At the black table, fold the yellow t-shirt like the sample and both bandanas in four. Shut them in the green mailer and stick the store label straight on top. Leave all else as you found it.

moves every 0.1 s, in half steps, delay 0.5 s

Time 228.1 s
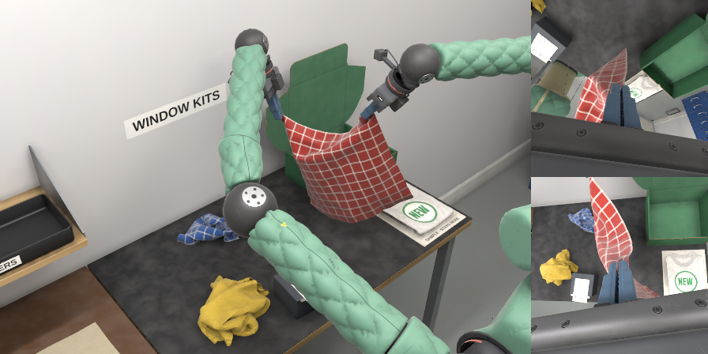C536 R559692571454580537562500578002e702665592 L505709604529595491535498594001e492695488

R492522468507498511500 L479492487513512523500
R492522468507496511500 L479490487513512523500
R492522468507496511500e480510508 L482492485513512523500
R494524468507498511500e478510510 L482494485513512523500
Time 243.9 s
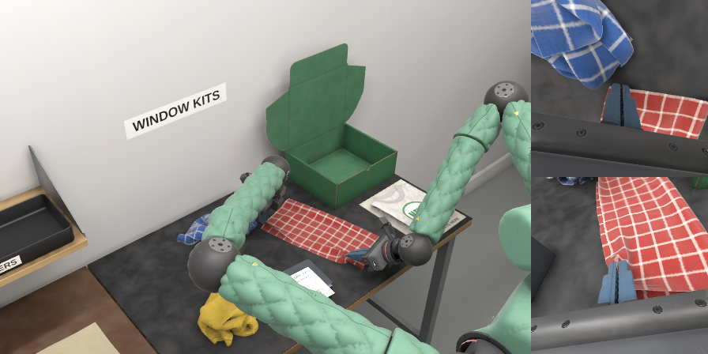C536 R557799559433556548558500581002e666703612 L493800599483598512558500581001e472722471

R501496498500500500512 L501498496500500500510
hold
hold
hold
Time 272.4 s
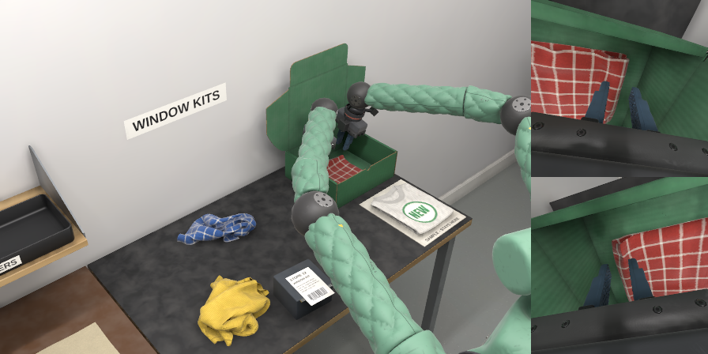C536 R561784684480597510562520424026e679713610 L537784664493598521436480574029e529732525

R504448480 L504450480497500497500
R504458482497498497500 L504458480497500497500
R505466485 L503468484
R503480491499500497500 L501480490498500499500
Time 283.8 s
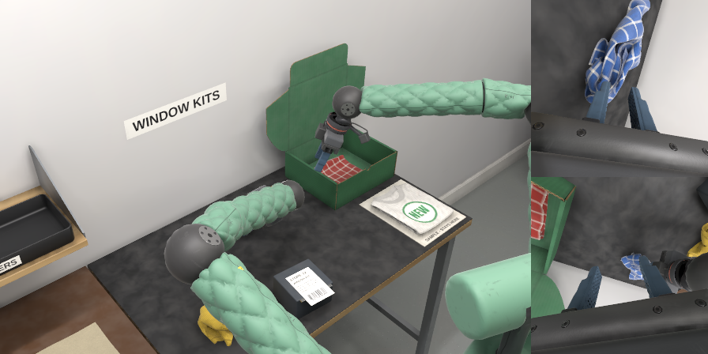C536 R533747600466594503492500400054e676684569 L478785587440568543455427552026e465699455

L487510508
L488508504
L491504503
L496502501
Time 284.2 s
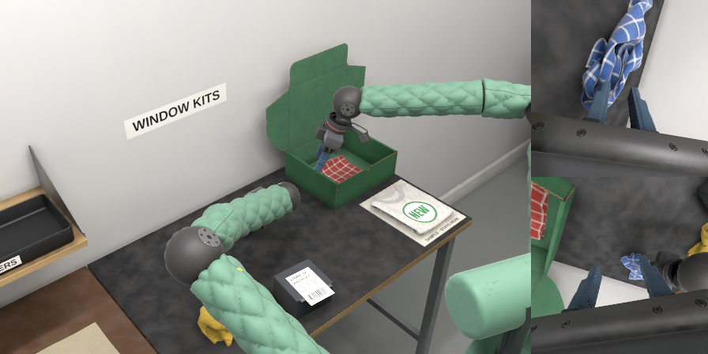C536 R533747600466594503492500400054e676684569 L475788589440568543455427552026e464701457

hold
hold
hold
L501496496500500500492
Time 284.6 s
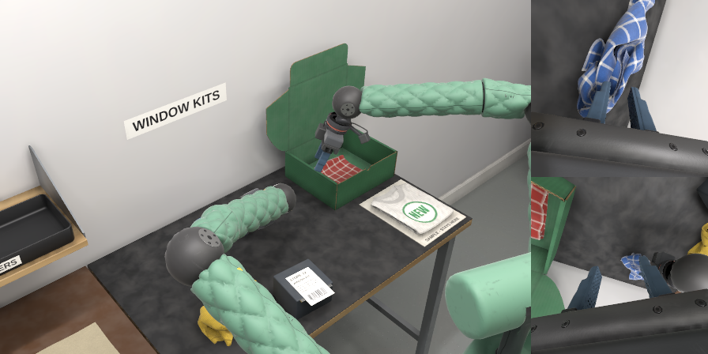C536 R533747600466594503492500400054e676684569 L473791591440568543455427552026e464703458

hold
hold
hold
L499496497502500501494
hold
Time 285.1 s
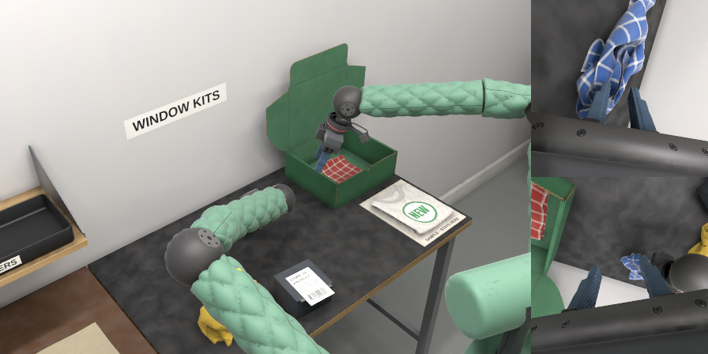C536 R533747600466594503492500400054e676684569 L473791591440567543455427552019e464703458

hold
hold
L501496498500500500497
hold
L501498498500500500497
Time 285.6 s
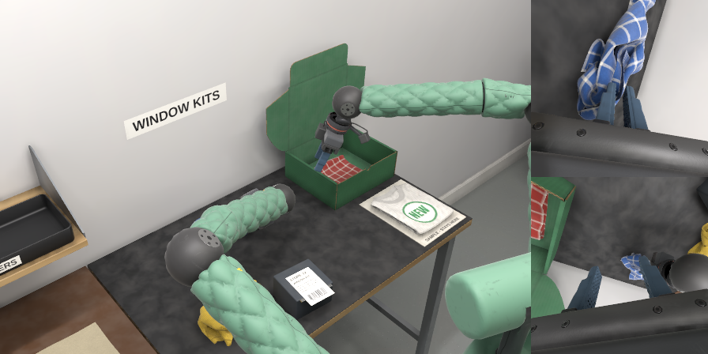C536 R533747600466594503492500400054e676684569 L472791591440567543455427551012e464703458

hold
L499498497500500500505
L499496496
L501496496500500500495
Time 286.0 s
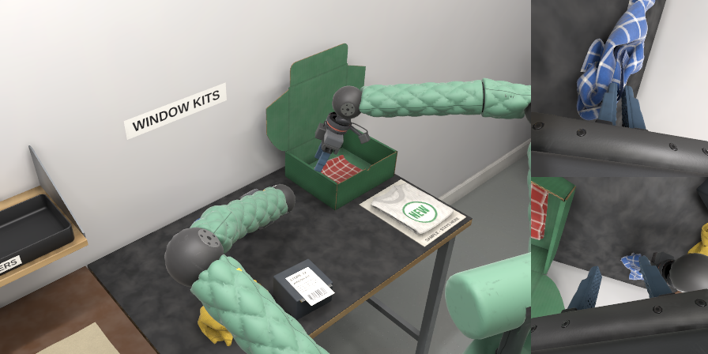C536 R533747600466594503492500400054e676684569 L473791591440567543455427551009e464703458

hold
hold
hold
hold
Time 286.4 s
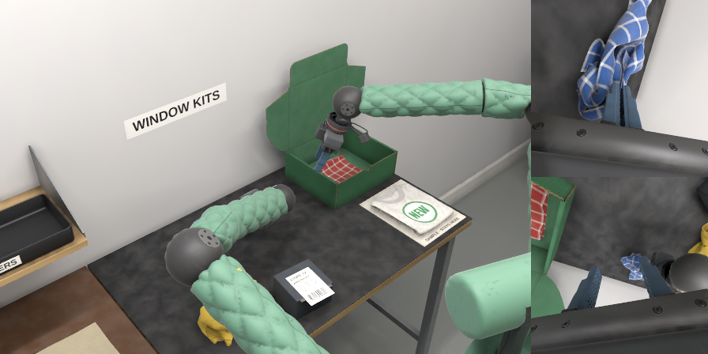C536 R533747600466594503492500400054e676684569 L472791591440567543455427552002e464703458

hold
hold
hold
R509494497 L499490497499500496500
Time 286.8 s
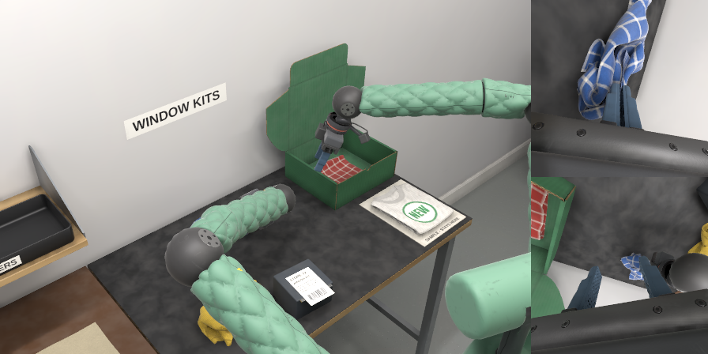C536 R533747600466594503492500400054e676684569 L473791591440567543455427552002e464703458

R518492496 L499482496499500491500
R531488496 L502470494498498487500
R540484494 L503464492499498485500e496500494
R544482494 L501456492497496482500
R544484494 L501452490496496482500
R546484494 L501452490496496482500
R544484494 L503452491495498484500
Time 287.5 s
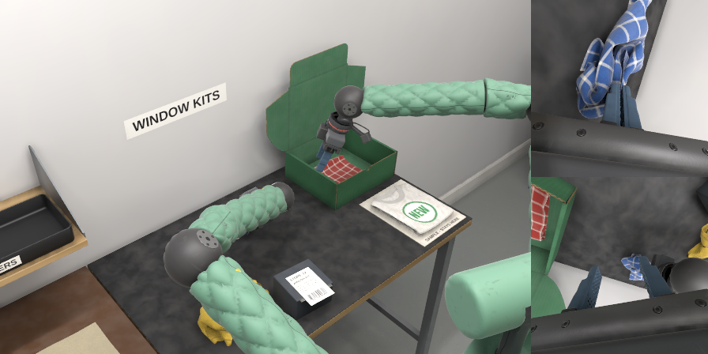C536 R537746599466594503492500400054e679684569 L473788591443571542451430552002e463703456

R546486494 L504450489495500484500
R548484495 L504446487491500482500e497502497
R549484493 L505442485489502484500e502498501
R549482493 L505434485486504485500e504496501
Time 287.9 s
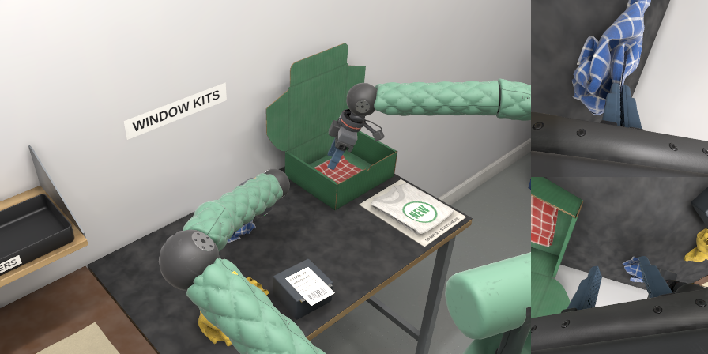C536 R545743599466594503492500400054e689686567 L473780590451578539443437553002e461701452

R549482493 L504432480486504485500e502498501
R549482493 L504430480486504485500e503498503
R551482494 L506428481486504485500e504500506
R551484494 L506428481486504485500e509498511
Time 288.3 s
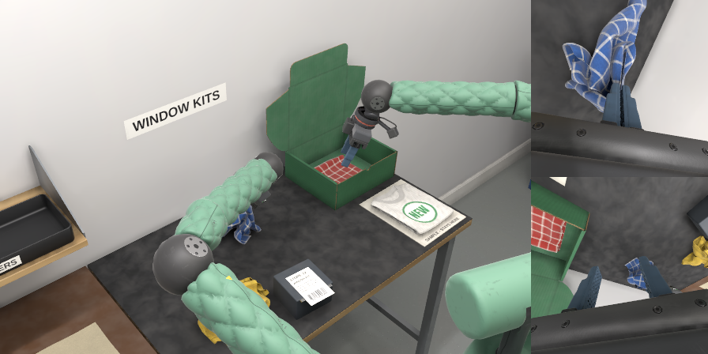C536 R556741598466594503492500400054e698688565 L474769587461586534435449556002e460699448

R551484494 L506428481486504485500e509498511
R551484494 L505426478486504485500e510498514
R549484493 L504426480488504485500e513498517
R551486492 L502426482488504485500e516496520
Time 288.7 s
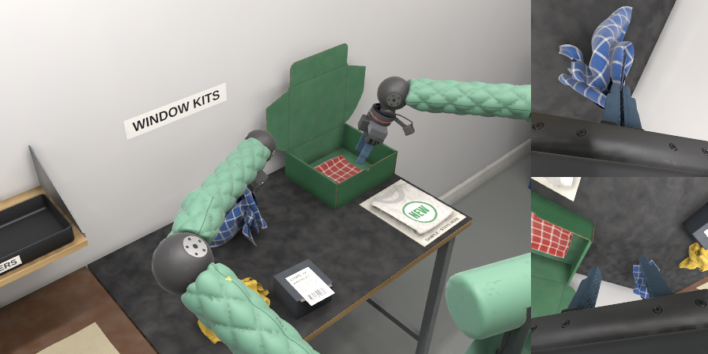C536 R565738597466594503492500400054e708692563 L475757585470592527433460562002e460696446

R549484493 L504428482489506488500e518494523
R551484494 L502428482489506490500e518494523
R551486494 L501430484490506491500e520494523
R549486493 L501432485492504493500e523492527
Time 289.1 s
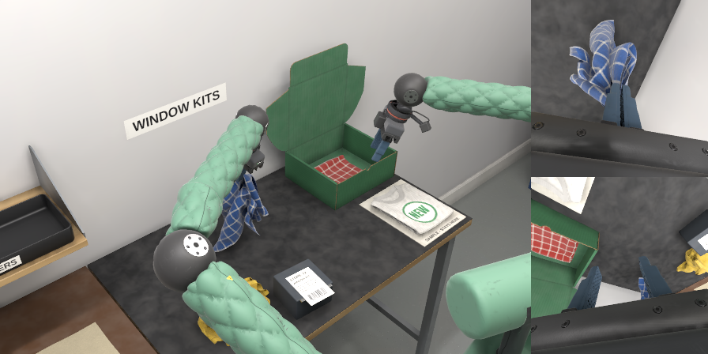C536 R577735596466594503492500400054e717697561 L476740580483597518431475568002e462693446

R549488493 L501430485492504493500e525492527
R549488491 L501428484490504491500e528492530
R551488492 L499426483490506491500e530492531
R548486495 L499434485492506493500
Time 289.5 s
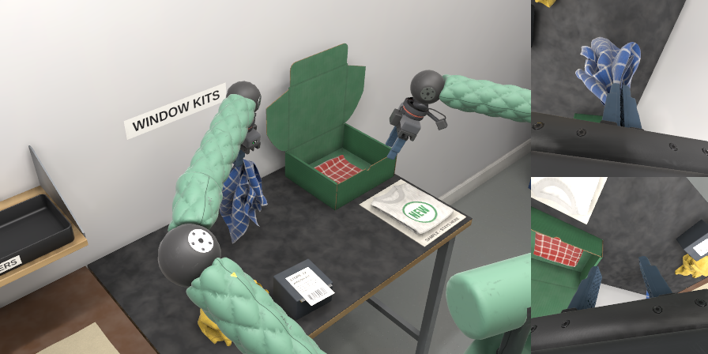C536 R586733595466594503492500400054e726702559 L477728578490599511432485572002e465690447

R540488494 L498444487494504494500
R529492495 L497458489495502496500
L499476491497502497500
R503496497
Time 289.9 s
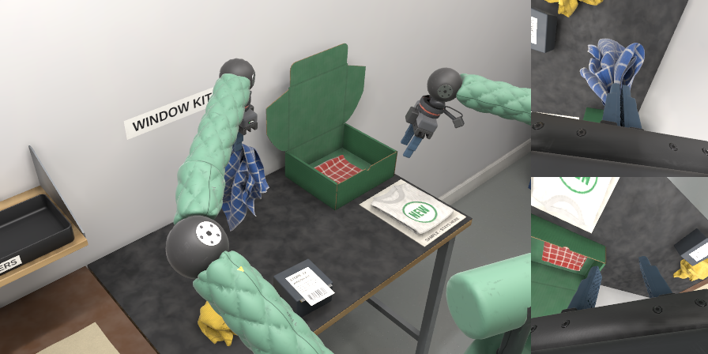C536 R596731594466594503492500400054e734709557 L477713575497600505434494575002e469687449

hold
hold
hold
hold
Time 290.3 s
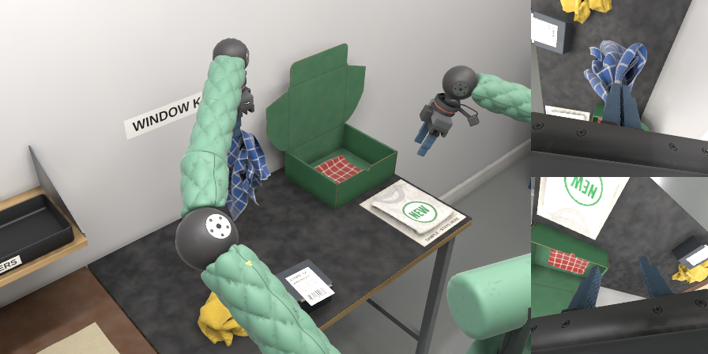C536 R604729594466594503492500400054e738714555 L477703573500600501436500577002e472685451

L501496496
hold
hold
hold
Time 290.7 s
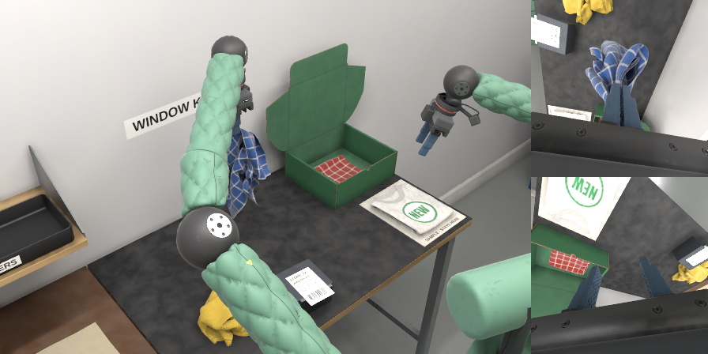C536 R604729594466594503492500400054e738714555 L477703573501600500436500577002e472685451

hold
hold
hold
hold
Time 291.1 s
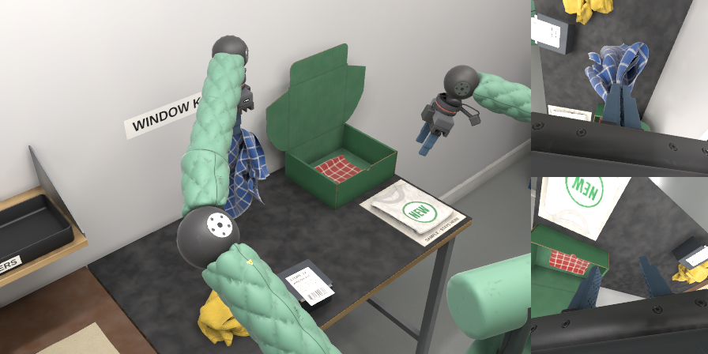C536 R604729594466594503492500400054e738714555 L477703573501600500436500577002e472685451

R501490496e494494504 L501490496e509498518
R501478496e494480504 L501478496e509486518
R499462496e494464504 L502462494e509472518
R499450496e492454504 L500452494e508466520
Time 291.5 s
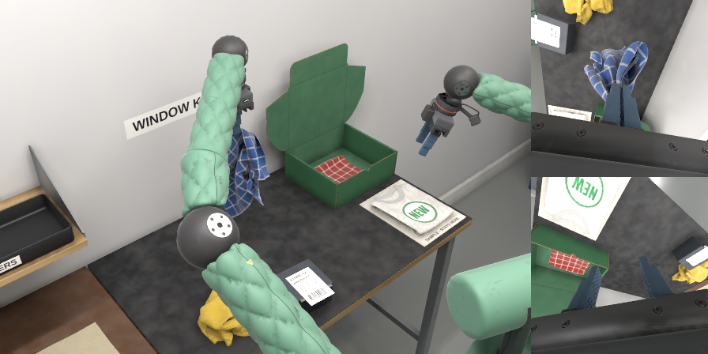C536 R604729594466594503492500400054e738714555 L477703573501600500436500577002e472685451

R499444496e491448503 L499444496e511464523
R499446496e492450504 L499446497e511466525
R501452498e492452504 L499452497e510466522
R501454498e494454504 L499456496e506466519
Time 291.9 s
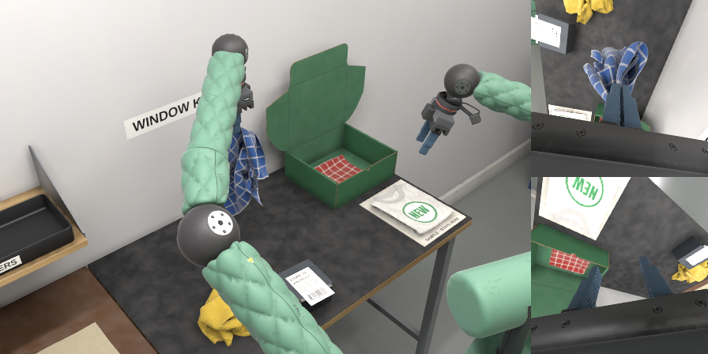C536 R604727594466594503492500400054e738710555 L477700574501600500436500577002e473681451

R499456497e494456504 L501458496e506468519
R499456496e494456506 L499456496e506468519
R499454496e494454504 L499454496e508466521
R501452496e494454504 L499454496e508466520
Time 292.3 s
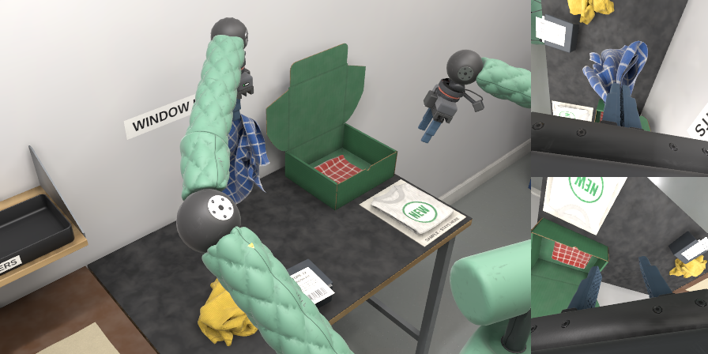C536 R604715594466594503492500400054e738700555 L477688573501600500436500577002e473671452

R499454496e492456504 L501456496e508468521
R499456497e492454504 L501456496e508468521
R499464497e494458504 L499462496e504470518
R501474496e496468507 L499474496e503476518
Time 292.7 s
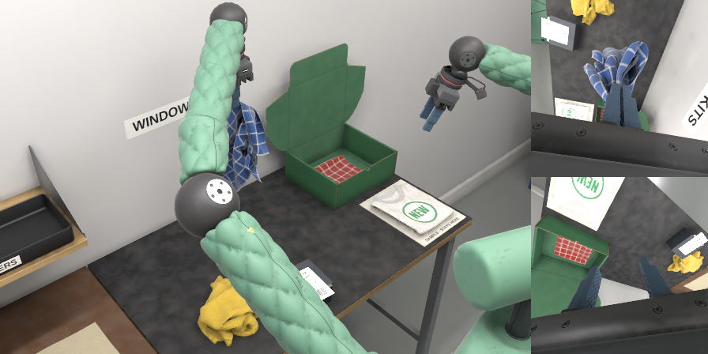C536 R604706594466594503492500400054e738692555 L477680573501600500436500577002e473663451

R501488496
hold
R499496497
hold
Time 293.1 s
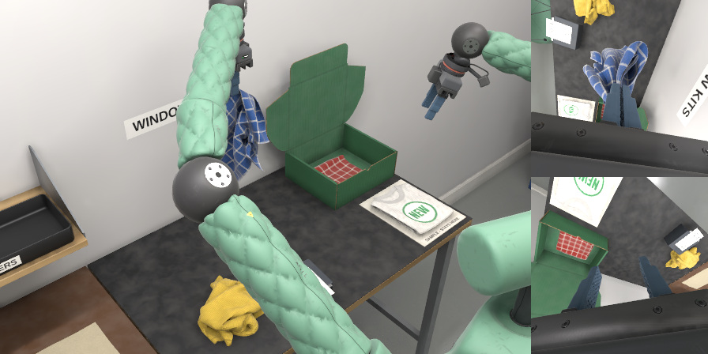C536 R604698594466594503492500400054e738683555 L477671573501600500436500577002e473654451

hold
hold
hold
hold
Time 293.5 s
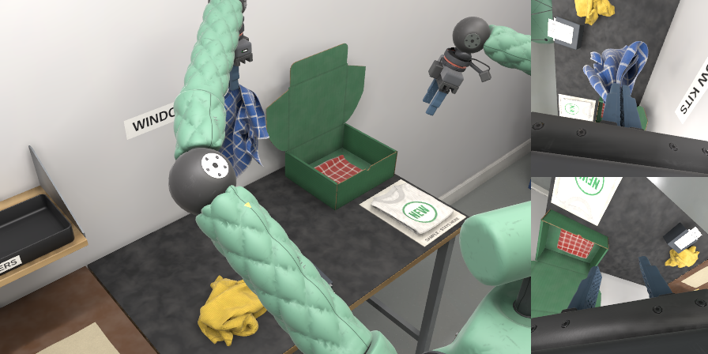C536 R604697594466594503492500400054e738682555 L477671573501600500436500577002e472652451

hold
hold
hold
hold
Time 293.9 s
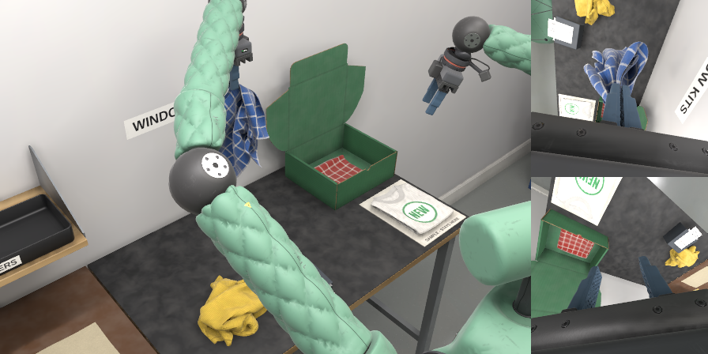C536 R604697594466594503492500400054e738682555 L477670573501600500436500577002e472652451

hold
hold
hold
hold
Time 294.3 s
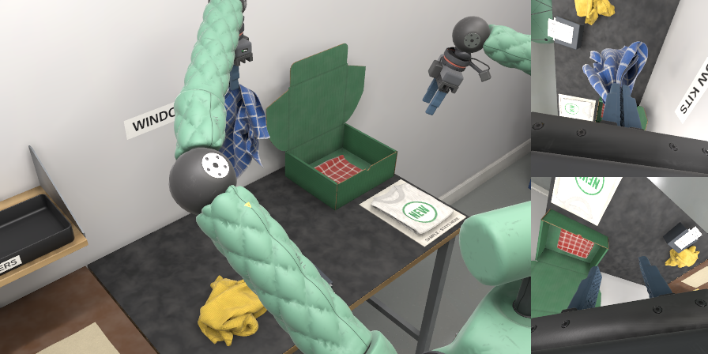C536 R604697594466594503492500400054e738682555 L477670573501600500436500577002e472652451

hold
hold
hold
hold
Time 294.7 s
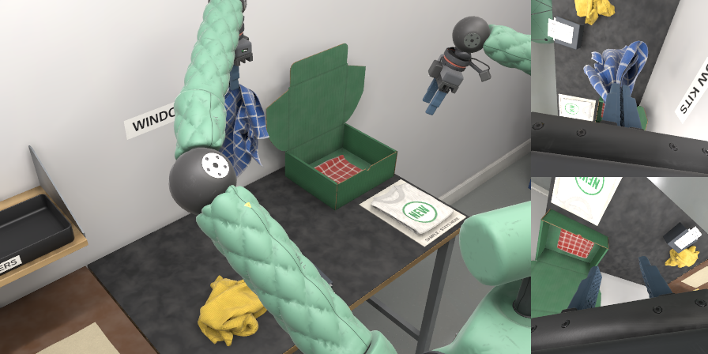C536 R604697594466594503492500400054e738682555 L477670573501600500436500577002e472652451

R497496495
R492498493e490480499
R485498489500498500500e485462493
R479498487499496502500e484446484
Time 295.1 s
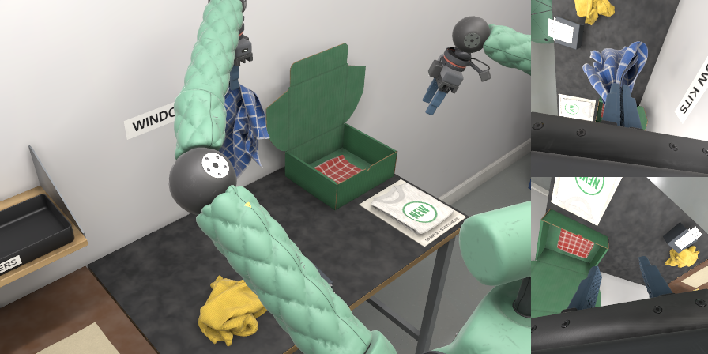C536 R604697594466594503492500400054e738682555 L477670573501600500436500577002e472652451

R477498486499496502500e482436479
R480498489499496502500e480428472
R485498493e480424466
R494496498501502503500e483426461
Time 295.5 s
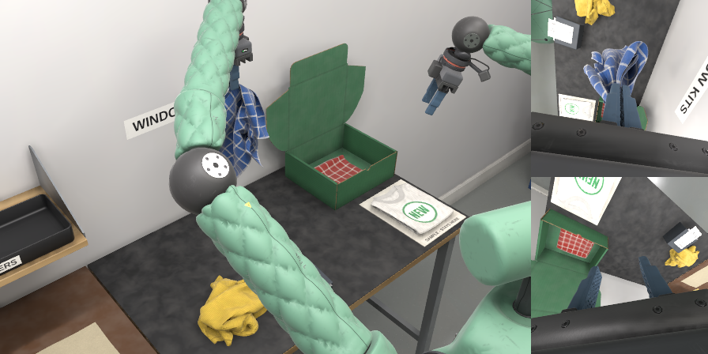C536 R603697593466594502492500400054e737678554 L477670574501600500436500577002e472652451

R501494503501504503500e486432460
R505492504501504503500e487442464
R508494503501504503500e486456472
R506494502e489468482
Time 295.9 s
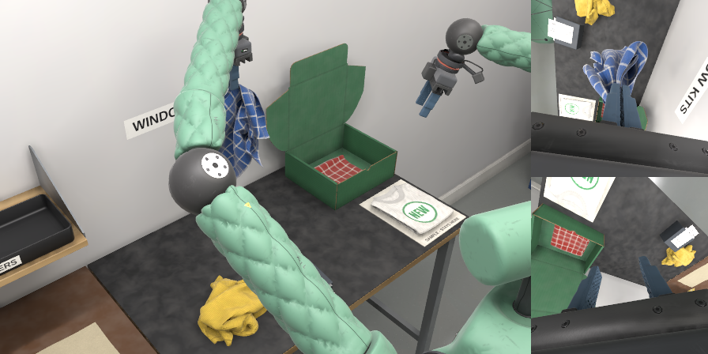C536 R598698592465594501495499400054e735665548 L477670573501600500436500577002e472652451

Re489482496
R501496498
hold
hold
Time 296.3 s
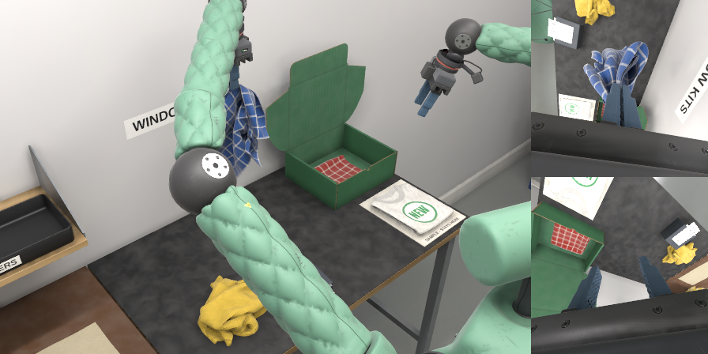C536 R599697593463593502493499400054e735653538 L477670573501600500436500577002e472652451

hold
hold
hold
R500498494
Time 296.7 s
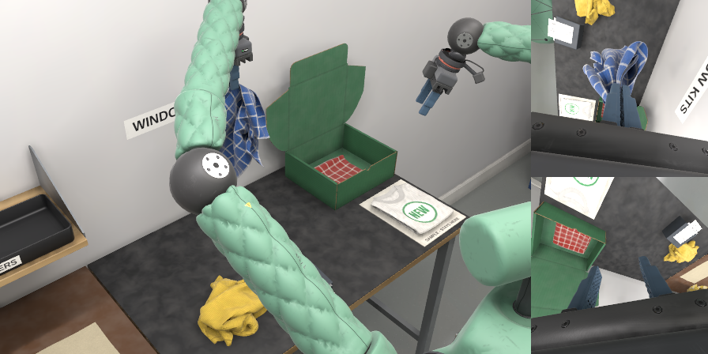C536 R600697593463593503492500400054e735651537 L477670573501600500436500577002e472652451

hold
hold
hold
hold
hold
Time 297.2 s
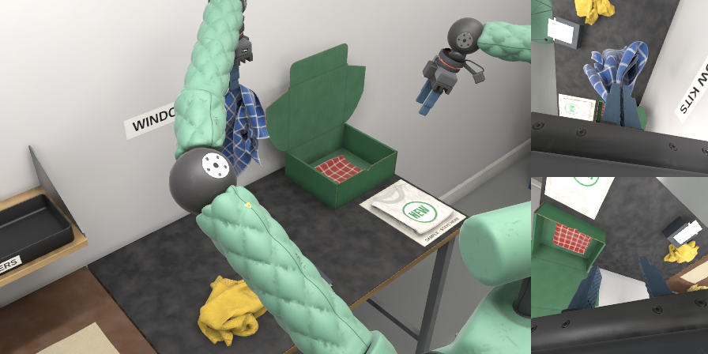C536 R600697593463593503492500400054e735651537 L477670573501600500436500577002e472652451

R504498499501502503500
R510502501
R518506504501502504500
R523510506502502507500e517524506
R529516508501504509500e524532504
R531520508501504511500e530542504
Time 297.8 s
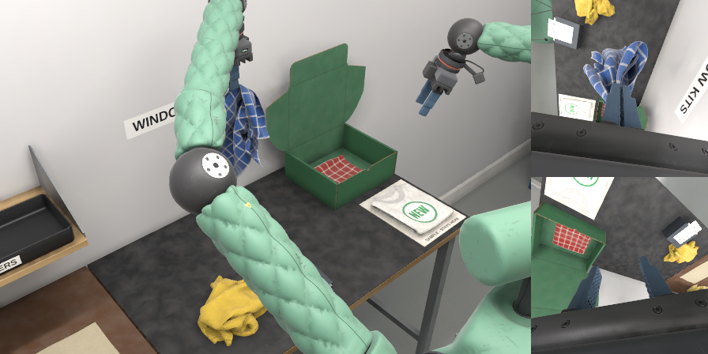C536 R600697593463593503492500400054e735652537 L477670573501600500436500577002e472652451

R531526508503504511500e533554509
R529530508502504513500e535560509
R525536506502502513500e534566511
R520540502501502515500e534574513
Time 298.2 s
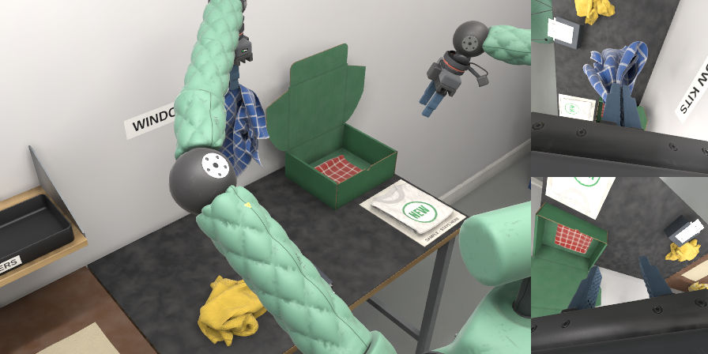C536 R604700595459591504490500401054e741657536 L477670574501600500436500577002e472652451

R513542500501500515500e528576516
R506542496501498515500e525582519
R497542491501498517500e520588523
R489540488501498517500e513584525
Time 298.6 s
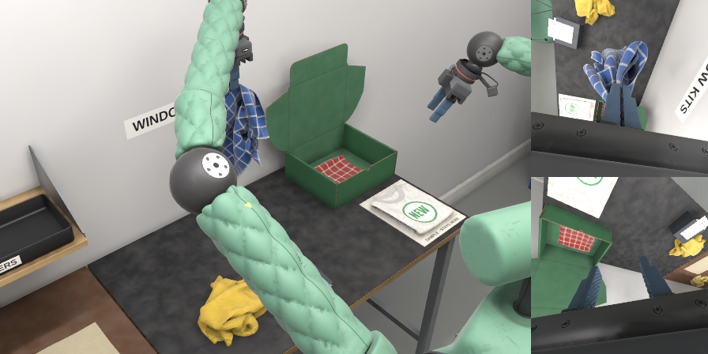C536 R610706597451587506487500401054e750671536 L477670573501600500436500577002e472652451

R482538484501496515500e506578527
R477534482502494513500e501578530
R473530479502494513500e494576532
R471526478502494513500e492574531
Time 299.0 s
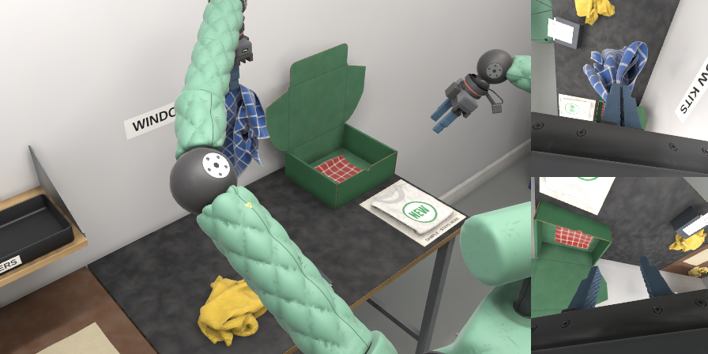C536 R612715598442581507488500401054e757688538 L477670573501600500436500577002e472652451

R473520479503494511500e487570532
R475516479501494509500e486564531
R478510482500494506500e486556529
R482506484500496506500e486546525
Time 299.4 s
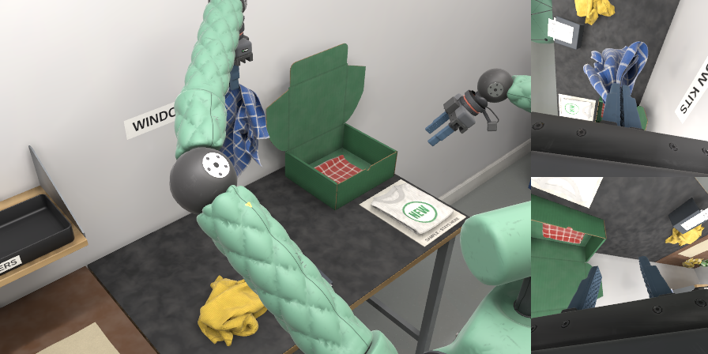C536 R608724595433574506491499400054e759702541 L477670573501600500436500577002e472652451

R489502488e489540520
hold
hold
hold
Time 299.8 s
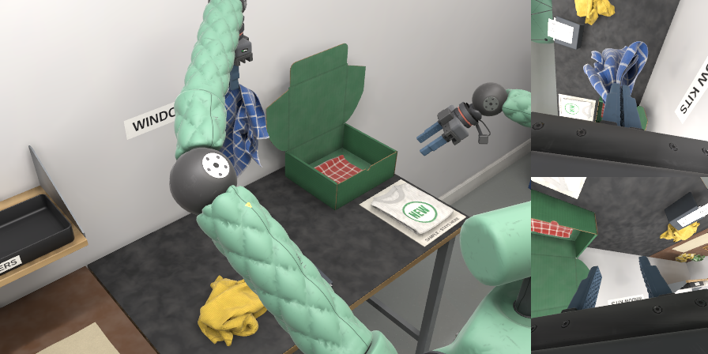C536 R602728592427569503495500400054e758711545 L477670573501600500436500577002e472652451

hold
hold
hold
hold
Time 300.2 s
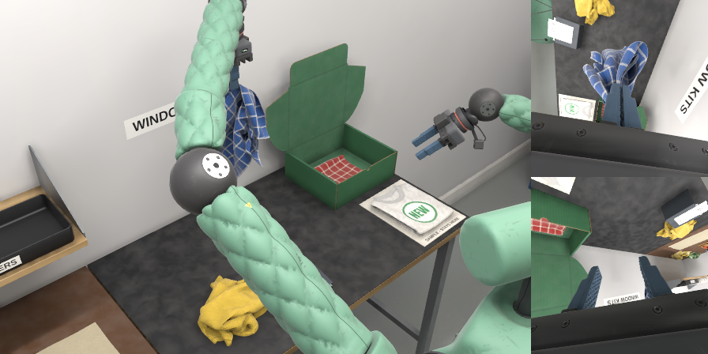C536 R600729590426567502496500400054e758713546 L477670573501600500436500577002e472652451

R503498499
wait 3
R487494494501502503500 L501496498500496500500
R474492489503504505500 L504496501500490500500
R458492486502506507500 L507498504500486500500
R448490485501508509500e440634567 L508498507500482500500
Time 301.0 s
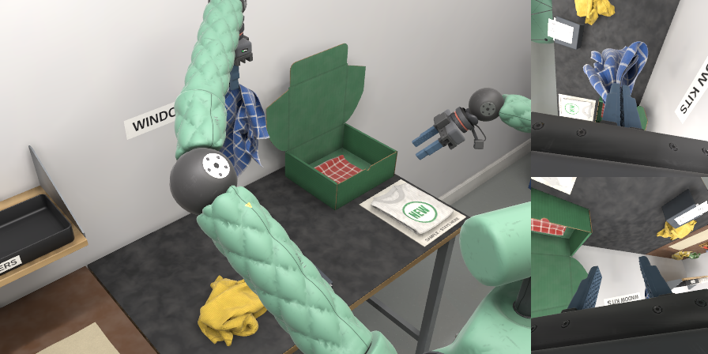C536 R600729591426567502496500400054e758713546 L477670573501600500436500577002e472652451

R442490485503508511500e430634565 L508498509500480500500
R440488484503508511500 L510498508500478500500
R439488482503510511500 L511498506502478501500
R439486482503510511500 L509496505502480501500
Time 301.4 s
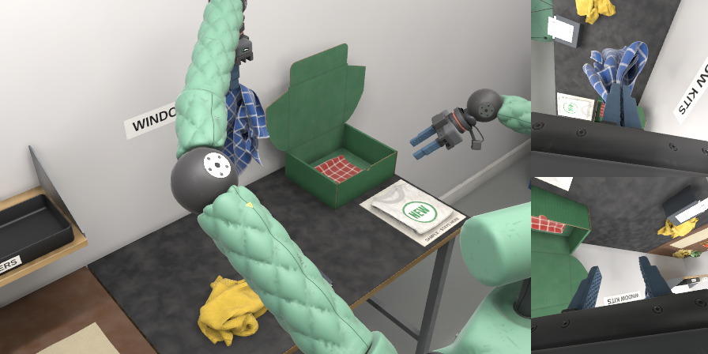C536 R597729590424565505494501400054e754723551 L478670574501600500433500574002e473652452

R439488480503510511500 L509496505500480500500
R439490482503510511497 L510496508500478500500
R440490484503510511500 L510498509500478500500e523504533
R442490485503508511500 L510498509500480500500e525502532
